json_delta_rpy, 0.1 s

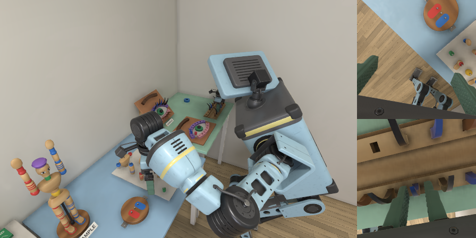R 327 -521 778, 0 -1 -100, -21 -98 1, 24. L 501 427 997, 1 0 -100, 34 -94 0, 110. Base. Camera 299 818 1492, 22 -82 -53, -97 -26 -1

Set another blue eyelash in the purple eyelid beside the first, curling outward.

{}
